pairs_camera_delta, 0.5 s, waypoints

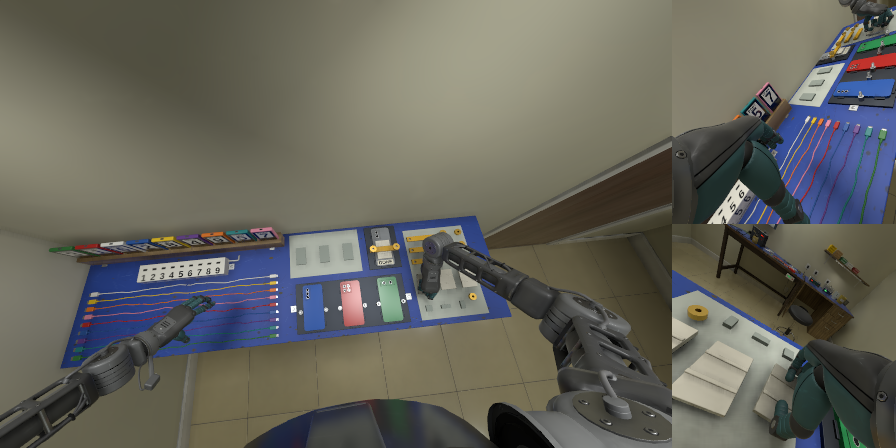R 345 236 875, 1 36 93, -4 93 -36, 17, tips 17 24 107, 18 68 107, 6 44 68, -10 40 60. L -423 299 691, 0 37 93, -44 84 -33, 96, tips 15 12 123, 21 -106 124, 4 -106 125, -13 -107 122. Base. Head -9 69. Camera 908, 0 -36 -93

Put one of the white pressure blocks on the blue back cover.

R: position x=-8 y=-16 z=-49 grip=-15 thumb thumb_x=+1 thumb_y=+5 thumb_z=-1 index index_x=+1 index_y=-6 index_z=-2 middle middle_x=+0 middle_y=+0 middle_z=-4 ring ring_x=+0 ring_y=+1 ring_z=-3 | L: position x=+0 y=+0 z=+0 | base forward=+0 left=+0 turn_left=+0.0 | head pan=-0.1 tilt=+0.0
